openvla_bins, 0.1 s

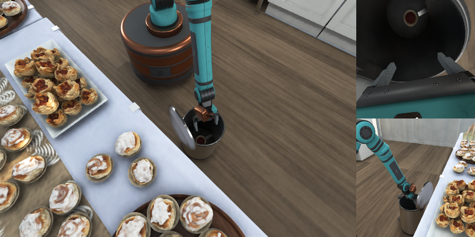R 160 39 958, 15 72 67, 95 -30 11, 110. Camera 1228, -3 -44 -90

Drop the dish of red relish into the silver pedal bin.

127 116 115 128 128 128 255
